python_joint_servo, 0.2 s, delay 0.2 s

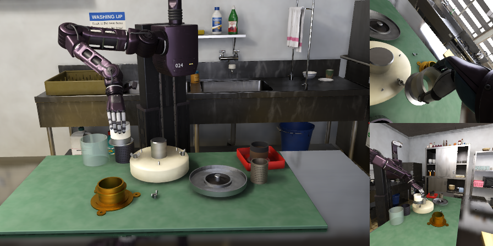R joints 50 108 -80 134 36 -43 75, 325 -395 199, 0 -1 -100, 95 -30 0, 65, tips 13 1 105, 18 77 105, 3 79 105, -11 76 102, -23 88 86. Torso joints 751. Base. Camera 1441 -785 601, -82 48 -32, 51 86 -2
arm.servo_j([0.868, 1.884, -1.404, 2.339, 0.622, -0.745, 1.301])
arm.gripper.move(0.065)
arm.move_thumb(0.013, 0.001, 0.105)
arm.move_index(0.018, 0.077, 0.105)
arm.move_middle(0.003, 0.079, 0.105)
arm.move_ring(-0.011, 0.076, 0.102)
arm.move_little(-0.023, 0.088, 0.086)
torso.move(0.751)
base.move(0.000, 0.000, 0.000)

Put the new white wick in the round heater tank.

arm.servo_j([0.821, 1.794, -1.268, 2.385, 0.755, -0.731, 1.034])
arm.gripper.move(0.050)
arm.move_thumb(0.013, 0.020, 0.104)
arm.move_index(0.017, 0.067, 0.106)
arm.move_middle(0.003, 0.072, 0.105)
arm.move_ring(-0.011, 0.073, 0.102)
